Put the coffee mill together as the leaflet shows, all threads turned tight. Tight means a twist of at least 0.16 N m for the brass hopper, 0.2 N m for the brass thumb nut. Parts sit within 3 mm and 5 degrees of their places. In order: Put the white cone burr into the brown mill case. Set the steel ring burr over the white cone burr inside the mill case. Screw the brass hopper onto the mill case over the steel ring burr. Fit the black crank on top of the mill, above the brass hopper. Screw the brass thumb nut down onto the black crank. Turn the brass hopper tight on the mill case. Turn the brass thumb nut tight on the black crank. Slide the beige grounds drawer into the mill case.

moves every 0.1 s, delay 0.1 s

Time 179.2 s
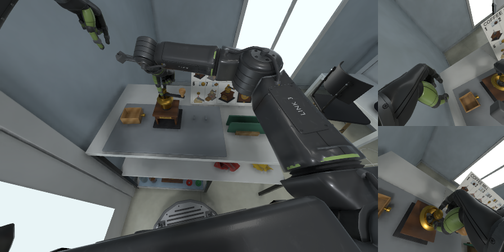C551 R473584373500600500516500599019t515521625i515567626m506543574r490540566l479539559e543536323 L427537377500600500501500400019t515477624i515429625m506456574r490460566l479461560e407522288

Rt500505500
Rt500505500
Rt500505500
Rt500506500
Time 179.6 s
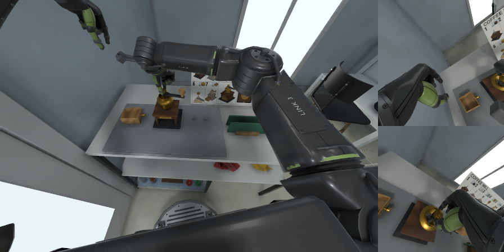C551 R473584373500600500516500599013t515527625i515566626m506543574r490540566l479539559e543536323 L427537377500600500501500400019t515477624i515429625m506456574r490460566l479461560e407522288

Rt500507498i501490497r500500499
Rt502520493i504476492m500500498r500500497l500500498
Rt504532486i507465484m500500497
Rt504536484i507463482m500500497r500500497l501500497
Rm500500497r500500497
Rm500500497r500500497l501501497
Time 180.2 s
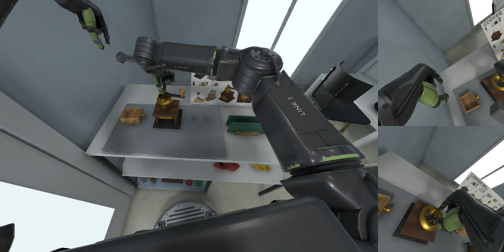C551 R473584373500600500516500599010t516529624i515564625m506543571r490540563l479539557e543537323 L427537377500600500501500400019t515477624i515429625m506456574r490460566l479461560e407522288

Ri507463482m500500497r500500497
Rm500500497r500500497l500500498
Rt502535484m500500497r500500497l500500498
R500498499500499500500
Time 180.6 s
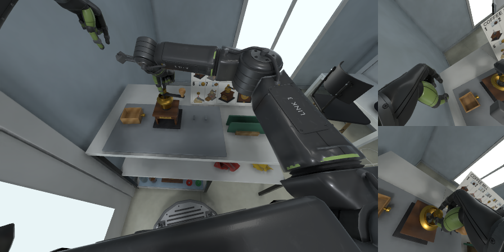C551 R473584373500600500516500599009t517529624i515564625m506544568r491540560l479540554e543537323 L427537377500600500501500400019t515477624i515429625m506456574r490460566l479461560e407522288

R500498499500493500500i507463481m500500497r499501498l500501498
R501498499500487500500
R501499499500484501500
R502498499500484500500t501532487i506467484m500501499r500501499l500501499
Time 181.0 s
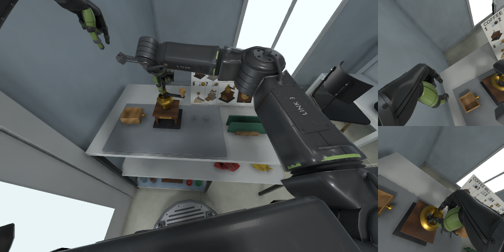C551 R472584373500600500507500600009t517530624i516564625m506544564r490541557l479541552e545537324 L427537377500600500501500400019t515477624i515429625m506456574r490460566l479461560e407522288

R503498499500483500500t502535484i507464482
R503498499500484500500t501535484m500501499r500502499
R502498499500490500500t500535484
hold
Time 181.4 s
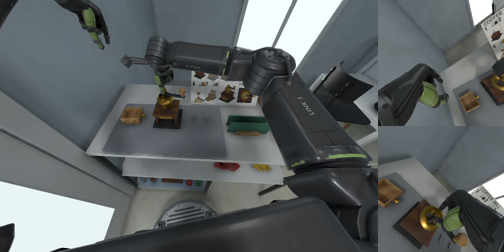C551 R473584373500600500482500598009t518530624i515563625m506545563r490542556l478541551e551537325 L427537377500600500501500400019t515477624i515429625m506456574r490460566l479461560e407522288

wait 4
R502497499
Rt498535484i507464481
hold
hold
R501497499500493501500
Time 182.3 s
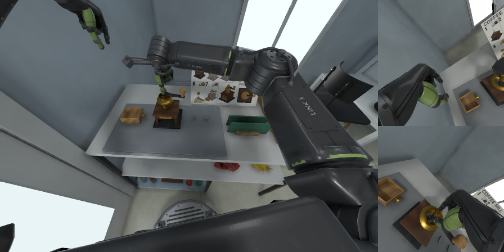C551 R473584373500600500480500598009t518530624i515563625m506545563r490543556l478542551e552537324 L427537377500600500501500400019t515477624i515429625m506456574r490460566l479461560e407522288

R501497499500486501500
R501497499500484500500
R501497499501485500500
R501497499501490500500
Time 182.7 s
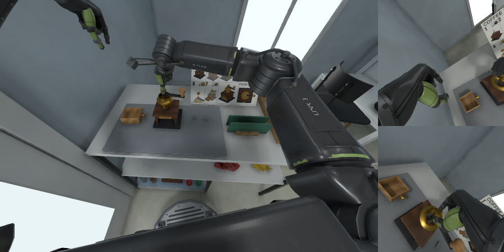C551 R472584373500600500462500593009t519530624i515563625m506545563r490543556l478542551e555538325 L427537377500600500501500400019t515477624i515429625m506456574r490460566l479461560e407522288

R501497499500496500500t496535484
hold
hold
R501497499500493501500
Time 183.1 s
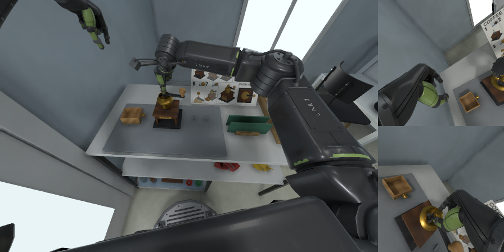C551 R472584373500600500457500590009t519530624i515563625m506545563r490543556l478542551e557539325 L427537377500600500501500400019t515477624i515429625m506456574r490460566l479461560e407522288

R501497499500486500500
R502497499500483500500
R502497499500484500500t496535484
R502498500500490501500
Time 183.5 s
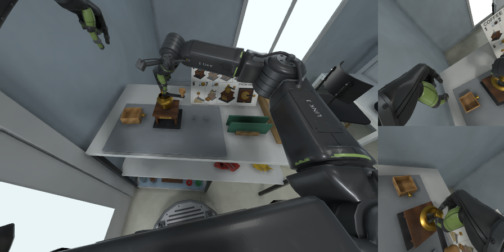C551 R472584373500600500440500580009t517530624i516563625m506545563r490543556l478542551e559540325 L427537377500600500501500400019t515477624i515429625m506456574r490460566l479461560e407522288

hold
R502497500
hold
R501499500500500500500t503535484
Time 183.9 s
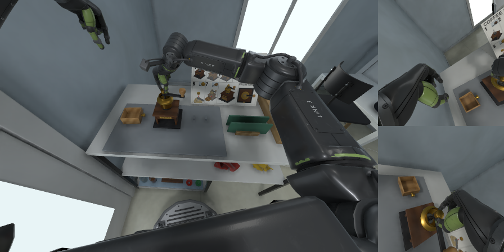C551 R472584372499600500436500577009t511530624i516563625m506545563r490543556l478542551e560541325 L427537377500600500501500400019t515477624i515429625m506456574r490460566l479461560e407522288

hold
hold
Rt506535484
Rt505531488i504470486
R503498500t502514497i502487496
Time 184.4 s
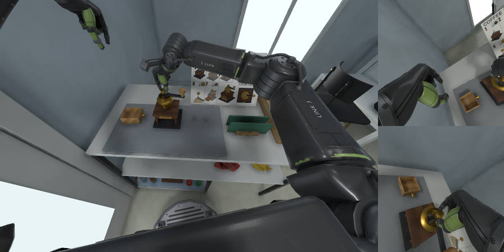C551 R472584372499600500435499576009t510529624i517562625m506545563r490543556l478542551e560542325 L427537377500600500501500400019t515477624i515429625m506456574r490460566l479461560e407522288

R503497500500501499500t500499500i500501500
Rt499498500i499503500
Rt499496499i499504499
R502499499t501487499i499514499m500499504r500500503l500500502
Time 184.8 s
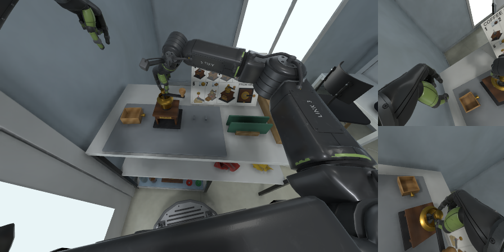C551 R472584373500600500436500577014t511526624i517565626m506545563r490543556l478542551e560541325 L427537377500600500501500400019t515477624i515429625m506456574r490460566l479461560e407522288

Rt503487500i499517500m500499506r500499504l500499503
Rt504492500i499510500m500500506r500498507l501498506
Ri499502500m500500506l500499503
Rt501501500i499498500m500500505r500501503
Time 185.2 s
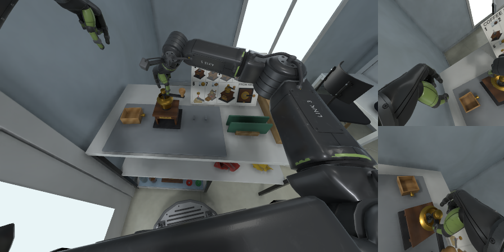C551 R472584373500600500436500577033t514514624i516580625m506544569r490541562l479540556e560541325 L427537377500600500501500400019t515477624i515429625m506456574r490460566l479461560e407522288

Rm500500504r500500502l500500502
Rr500500502
R501499499r500499502
Rl500500502
R501498499
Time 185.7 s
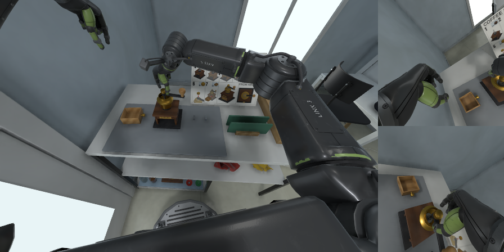C551 R472584373500600500436500577031t514515624i515578625m506544574r490541565l478540558e560541325 L427537377500600500501500400019t515477624i515429625m506456574r490460566l479461560e407522288

R501492499
R501483499l501499501
R505477498500502500500
R511477496500505500500
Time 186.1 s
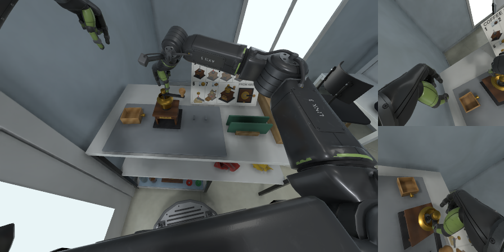C551 R473579373500600500436500577031t514515624i515578625m506544574r490540566l479539560e560540325 L427537377500600500501500400019t515477624i515429625m506456574r490460566l479461560e407522288

R520484494500509500500
R529492492500513500500
R532498491500515500500
R531500492500515500500
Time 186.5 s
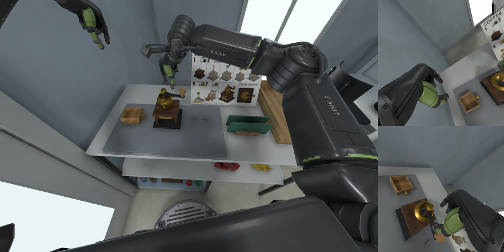C551 R482574370500600500449500586031t514515624i515578625m506544574r490540566l479539560e566535324 L427537377500600500501500400019t515477624i515429625m506456574r490460566l479461560e407522288

R522506494500510500500
R513512496500506500500
R505516497
R502514499
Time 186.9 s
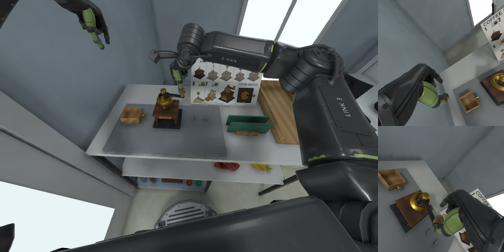C551 R490578369500600500461500592031t514515624i515578625m506544574r490540566l479539560e574535323 L427537377500600500501500400019t515477624i515429625m506456574r490460566l479461560e406522288

R500509499
hold
hold
hold
hold
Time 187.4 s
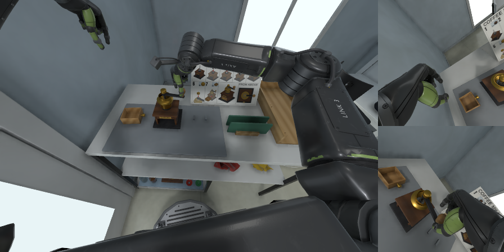C551 R490581368500600500461500592031t514515624i515578625m506544574r490540566l479539560e574537323 L427537377500600500501500400019t515477624i515429625m506456574r490460566l479461560e406522288

hold
R500499499
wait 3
R501500501
R502500503
R502499504
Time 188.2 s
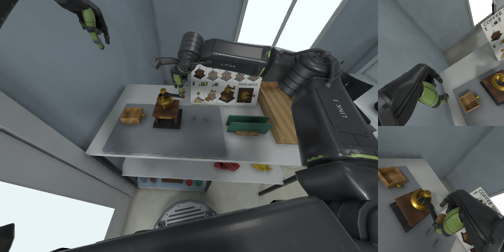C551 R490582369500600500461500592031t514515624i515578625m506544574r490540566l479539560e574538323 L427537377500600500501500400019t515477624i515429625m506456574r490460566l479461560e406522288

R502498504
R502499504
R502499504
R502499505t500500501
